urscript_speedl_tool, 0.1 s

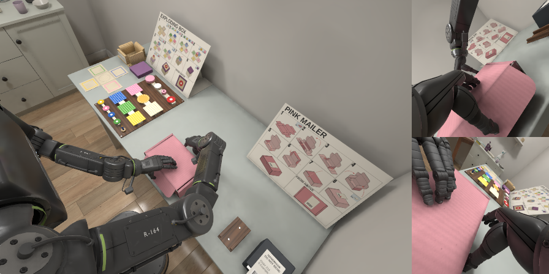R -12 795 463, 0 100 0, -64 0 77, 81, tips 13 -11 103, 17 89 104, 3 90 106, -11 90 102, -24 88 86. L -124 792 368, 37 92 16, -85 40 -35, 81, tips 12 10 103, 18 -89 104, 3 -90 105, -11 -90 102, -24 -87 86. Base. Camera 858, 4 82 57, 100 -5 0

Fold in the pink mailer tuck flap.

speedl(in_tool([0.000, 0.000, 0.000, 0.00, 0.00, 0.00]), a=5) # right
rq_move(0) # right
set_thumb([0.000, 0.000, 0.000]) # right
set_index([0.000, 0.000, 0.000]) # right
set_middle([0.000, 0.000, 0.000]) # right
set_ring([0.000, 0.000, 0.000]) # right
set_little([0.000, 0.000, 0.000]) # right
speedl(in_tool([0.004, 0.009, -0.025, -0.06, 0.01, 0.01]), a=5) # left
rq_move(29) # left
set_thumb([0.000, 0.000, 0.000]) # left
set_index([0.000, 0.000, 0.000]) # left
set_middle([0.000, 0.000, 0.000]) # left
set_ring([0.000, 0.000, 0.000]) # left
set_little([0.000, 0.000, 0.000]) # left
set_base([0.000, 0.000, 0.00])
